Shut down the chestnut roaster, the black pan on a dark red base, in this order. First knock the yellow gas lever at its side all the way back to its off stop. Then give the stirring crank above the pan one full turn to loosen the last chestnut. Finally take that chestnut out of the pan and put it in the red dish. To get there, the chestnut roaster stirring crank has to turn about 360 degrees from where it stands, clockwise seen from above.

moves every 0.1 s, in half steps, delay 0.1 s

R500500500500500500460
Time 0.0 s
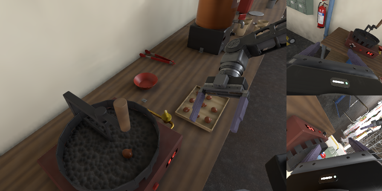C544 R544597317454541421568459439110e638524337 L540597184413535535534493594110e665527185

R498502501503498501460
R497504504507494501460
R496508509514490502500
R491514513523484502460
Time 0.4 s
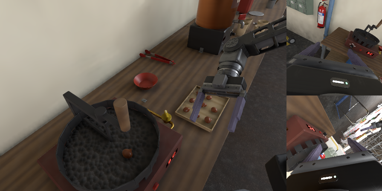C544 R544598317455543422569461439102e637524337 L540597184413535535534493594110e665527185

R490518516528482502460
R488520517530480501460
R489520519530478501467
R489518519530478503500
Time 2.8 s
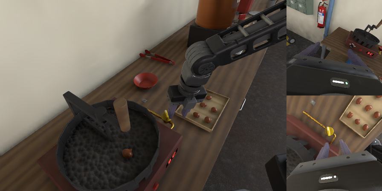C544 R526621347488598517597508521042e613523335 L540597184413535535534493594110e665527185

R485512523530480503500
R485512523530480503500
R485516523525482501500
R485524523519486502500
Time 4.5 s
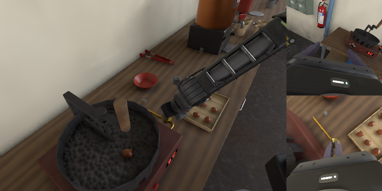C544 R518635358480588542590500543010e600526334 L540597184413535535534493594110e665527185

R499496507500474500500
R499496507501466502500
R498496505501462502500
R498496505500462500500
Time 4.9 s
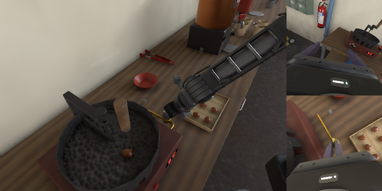C544 R518635358474588539583500556010e605525335 L540597184413535535534493594110e665527185

R498496505500464500500
R498496505501464502500
R498496505501462502500
R497496504501462502500
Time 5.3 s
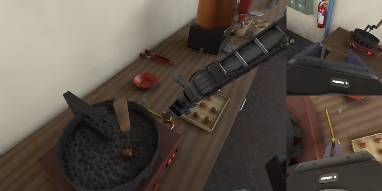C544 R518635358465589530564500577010e610524336 L540597184413535535534493594110e665527185

R496496504501464502500
R496496504501464502500
R496496504501462502500
R496496504501462502500
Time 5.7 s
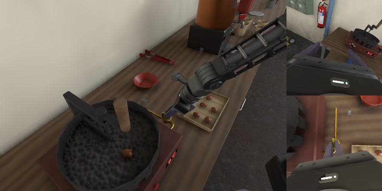C544 R518635358457589517537500593010e614524337 L540597184413535535534493594110e665527185

R496496504501464502500
R497498504501464502500
R497498504501462502500
R497498504501464502500
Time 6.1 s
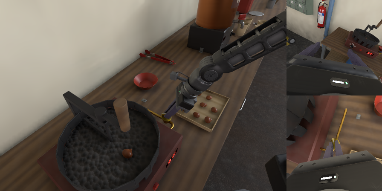C544 R518635358454589504510500600010e615524338 L540597184413535535534493594110e665527185

R496496502501472502500
R496496502501480502500
R496496502501486502500
R496496502501490502524
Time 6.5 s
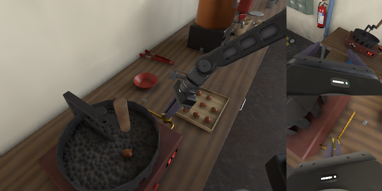C544 R518635358454589494487500599010e613524339 L540597184413535535534493594110e665527185

hold
hold
hold
hold
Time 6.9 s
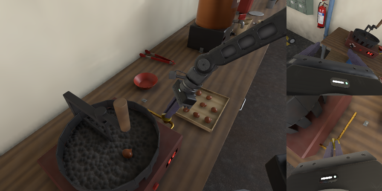C544 R518635358454589493486500599010e613524339 L540597184413535535534493594110e665527185

hold
hold
hold
hold
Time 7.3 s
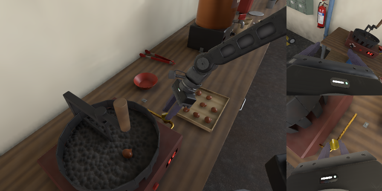C544 R518635358454588492483500599034e612524339 L540597184413535535534493594110e665527185

hold
hold
hold
R502498499
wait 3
R507484501
R513466500500500500526
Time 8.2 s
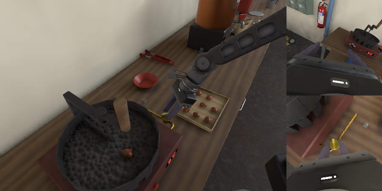C544 R518634358454588492483500599034e613524339 L540597184413535535534493594110e665527185

R516448492
R513434480499502503500
R501430457499504503500
R489434438500504504500
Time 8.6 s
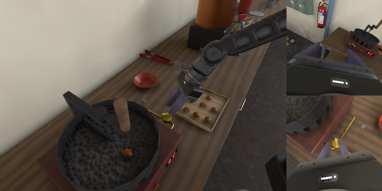C544 R521622355453588493484500599037e623523338 L540597184413535535534493594110e665527185

R481440427498504505500
R476442420498504505500
R472442418498506505500
R473440419498506505500
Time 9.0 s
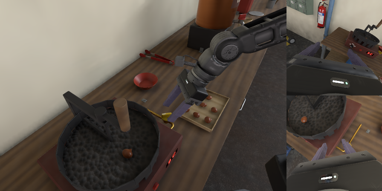C544 R516608338449586494488499599060e630522335 L540597184413535535534493594110e665527185

R474440421499504507500
R473438424499504507500
R471432432499506507500
R467426443497508508500
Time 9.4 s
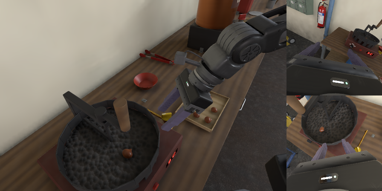C544 R510597323445584496492499600060e630522333 L540597184413535535534493594110e665527185

R463420453498508510500
R460414460498508510500
R461412461498508510500
R460414464499508512500
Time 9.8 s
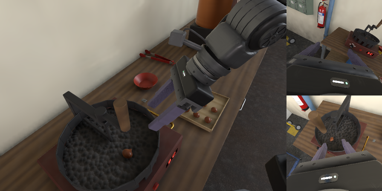C544 R502579312440580499498499600060e625521332 L540597184413535535534493594110e665527185

R459424467500508509500
R460442473499508507500
R460476482499504507500
R460508491500502504500
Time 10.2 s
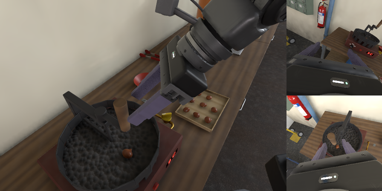C544 R492562304434575503505500600060e616521331 L540597184413535535534493594110e665527185

R462528499
R463536503501500502460
R472530503501500502460
R485520501499500503460
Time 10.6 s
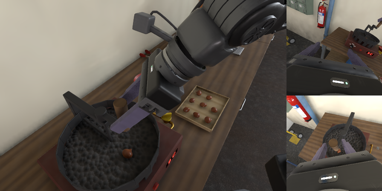C544 R483568304434575504506500600059e608522331 L540597184413535535534493594110e665527185

R494508501498500501460
R501502502500500500460
R503500501500500500463
hold
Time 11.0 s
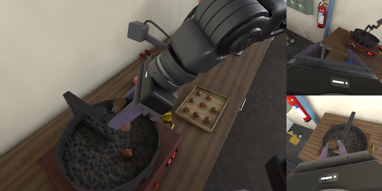C544 R481570304433574504506500600027e606523331 L540597184413535535534493594110e665527185

hold
hold
R496498493500500500497
R488498486
R472498471
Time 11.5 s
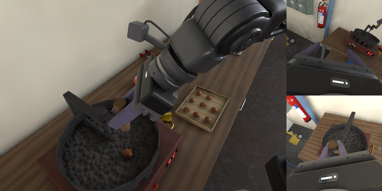C544 R481570304433575504506500600027e605523331 L540597184413535535534493594110e665527185

R456498461
R443498466500498500507
R434498475
R429498488501500502507
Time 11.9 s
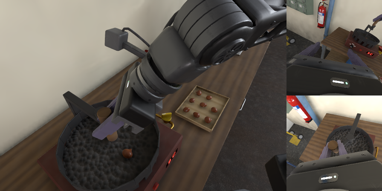C544 R472570297434575504506500600026e594526328 L540597184413535534534493594110e665527185

R427498501
R427500514499498503507
R431500528
R439500544 L503498501
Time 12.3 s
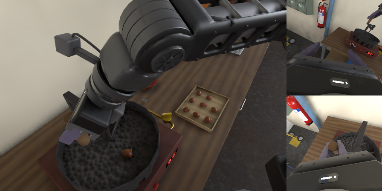C544 R456570296434575504506500600027e579533323 L540597184413535535534493594110e665527185

R448498557500500500507
R457498571498500501507
R469498580499500503507
R486498583
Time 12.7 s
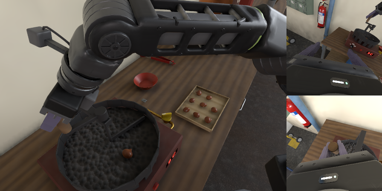C544 R444570304434575504506499600028e568542320 L540597183413535535534493594110e665527185

R498498581501500502507
R511496580500500500507
R525496577
R539496570 L501498502
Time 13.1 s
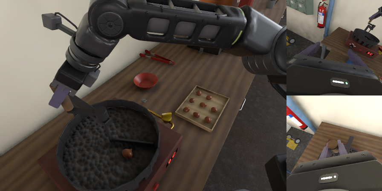C544 R441570321433574504506499600027e568544326 L540597184413535535534493594110e665527185

R548496561500500500507
R558496549498500501507
R567496540498498501507
R574498528
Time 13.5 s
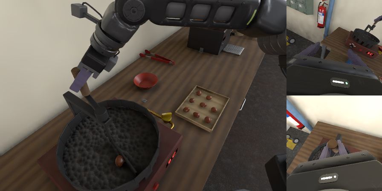C544 R451570336433574504506500600027e580537335 L540597184413535535534493594110e665527185

R579498514499500498507
R580498498499500498500
R577498484500500500507
R571498467
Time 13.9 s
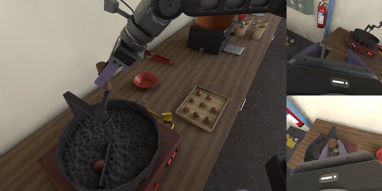C544 R468570340433574504506500600027e597528337 L540597184413535535534493594110e665527185

R564498454
R553498440501498497507
R542496428499496498507
R528496417500496500507
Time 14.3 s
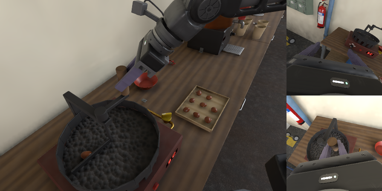C544 R482570333433574505507500600027e612523334 L540597184413535535534493594110e665527185

R514498415
R497498417499498498507
R483500417497496499507 L500500500
R471500423
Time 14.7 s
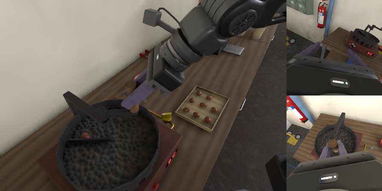C544 R486570316433574504506500600027e613522332 L540597184413535534534493594110e665527185

R463500431
R460500446
R458500456
R466500472500498500507e453518501
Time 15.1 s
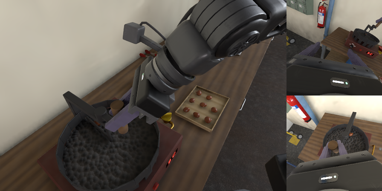C544 R479570301434575504506500600028e601524332 L540597184413535535534493594110e665527185

R479500486
R500498500
R519498511500500500507
R532498524
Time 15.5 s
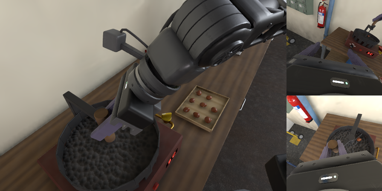C544 R474570298434575503505500600026e595527332 L540597184413535535534493594110e665527185

R537498533
R530498534501502502507
R521498528500502500529 L501498502
R510498520
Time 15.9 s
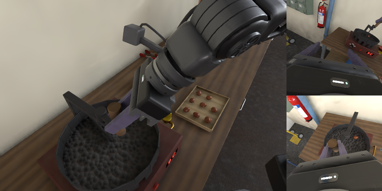C544 R480570302433574503504500600027e604524332 L540597184413535535534493594110e665527185

hold
hold
R501498502500502500500
hold
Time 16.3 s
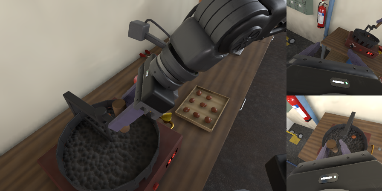C544 R482570304433575503505500600045e606523332 L540597184413535535534493594110e665527185

hold
hold
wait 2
R513486500
R529470499
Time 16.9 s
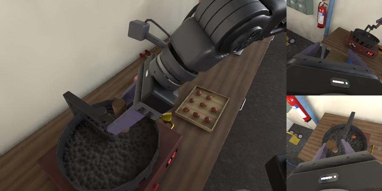C544 R482570304433575504506500600056e606523332 L540597184413535535534493594110e665527185

R549452500
R563446506499498498490
R564466522500498496500
R554500538501498493500
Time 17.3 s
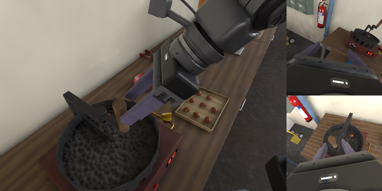C544 R491561304433575503505500600056e615521330 L540597184413535535534493594110e665527185

R522532549500498491500
R488554557499498489500
R460566558499496489500
R445568556500496491500
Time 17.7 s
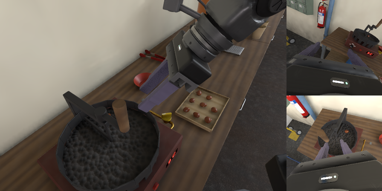C544 R497566314438579502504500600046e621520330 L540597184413535535534493594110e665527185

R444570557500498491500
R442568558500498491500
R441566556501498493500
R443568555501498493500
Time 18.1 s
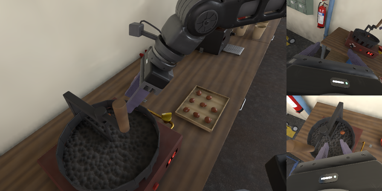C544 R484582327445583500501500600046e606524335 L540597184413535535534493594110e665527185

R444566550501498493500
R449564546502498495500
R462550528501498497500
R478534513
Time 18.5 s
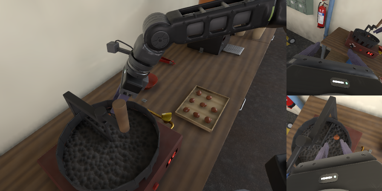C544 R473595338450586499499500600046e590533340 L540597184413535535534493594110e665527185

R491514504
R498502501
hold
hold
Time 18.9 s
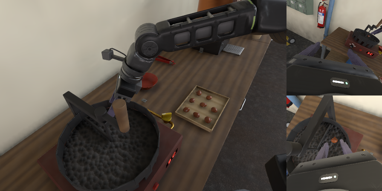C544 R468602341450587499498500600046e586536341 L540597184413535535534493594110e665527185

R504498498
hold
R500502500
R493510499
R488520499
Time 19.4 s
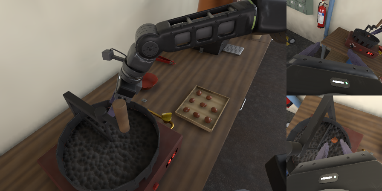C544 R468603340450587499498500600046e586536341 L540597184413535535534493594110e665527185

R481532498
R478538500
R478538500
R484530499500500500496e479520508
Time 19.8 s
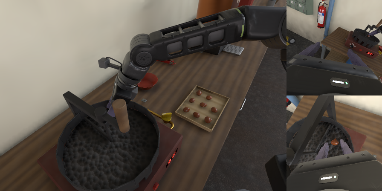C544 R463609340450587499498500600046e581539341 L540597184413535535534493594110e665527185

R491520500
R496510502
R500502500
R502500499
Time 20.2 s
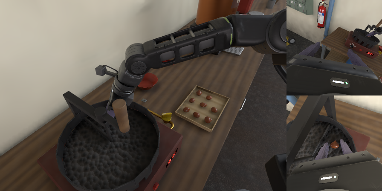C544 R460615340450587499498500600046e578542342 L540597184413535535534493594110e665527185

R502500499500500500496
hold
R502496499500500500496
hold
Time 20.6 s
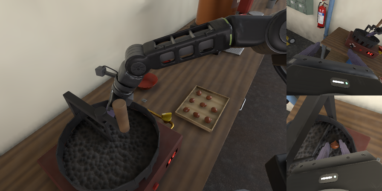C544 R460615340450587499498500600038e578543342 L540597184413535535534493594110e665527185

R503498501500500500496
hold
R503498501501500502496
hold
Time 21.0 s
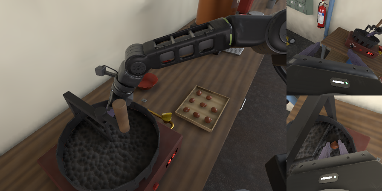C544 R460615340451587499498500600031e577543342 L540597184413535535534493594110e665527185

hold
hold
R504496500
R511480499
R520458499
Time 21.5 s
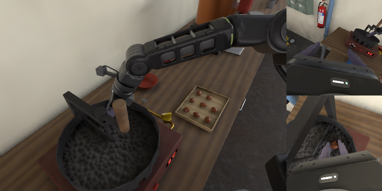C544 R461614340450587500498500600031e578542342 L540597184413535535534493594110e665527185

R530436501
R537426502
R531434500499500498500
R522450500
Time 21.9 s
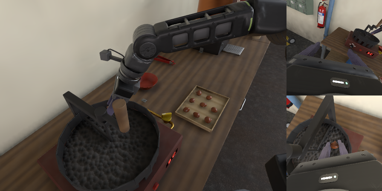C544 R467600340450586500498499600031e585536341 L540597184413535535534493594110e665527185

R513474500
hold
hold
R500498500
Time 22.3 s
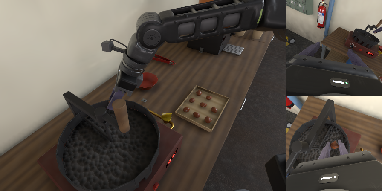C544 R469596340450587499499500600031e587534340 L540597184413535535534493594110e665527185

hold
R504498503
R508500516500502500500
R512504534500506500500
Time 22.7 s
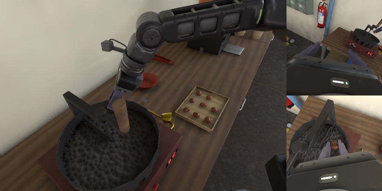C544 R469596341450587499499500600031e587534340 L540597184413535535534493594110e665527185

R521510561500510500500
R529512581501514502500
R534514595498518501500
R535514601500518500500
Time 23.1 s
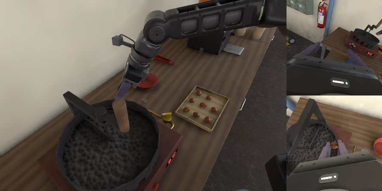C544 R474599356450587504508500600031e591533342 L540597184413535535534493594110e665527185

R535518601500518500500
R534522599500518500500
R533530598502516499500
R532538596502514499500
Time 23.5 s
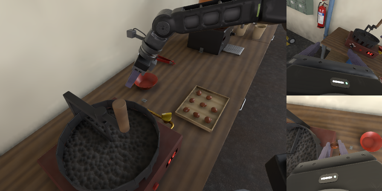C544 R481603375451587509520501598031e595533346 L540597184413535535534493594110e665527185

R531542594501512502500
R531544594501512502500
R530546592500512500500
R528544591500512500500
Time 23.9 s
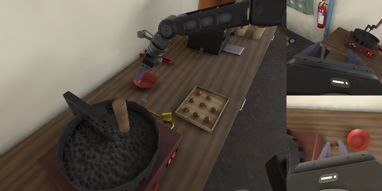C544 R489613399452587515530500595031e595536350 L540597184413535535534493594110e665527185

R530546592500512500500e495534536
R529546590503512501500e496538538
R527548585503510501500e495538534
R525546572500506500500
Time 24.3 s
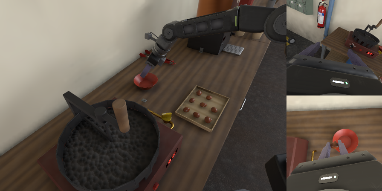C544 R495624420454587519539500592031e594544358 L540597184413535535534493594110e665527185

R519538551
R512526532
R507512514
hold
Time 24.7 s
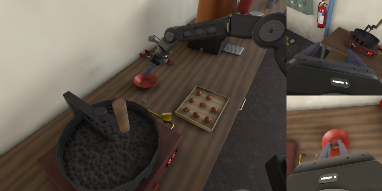C544 R498632430455587520540500591031e592551364 L540597184413535535534493594110e665527185

hold
hold
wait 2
R501496497
hold
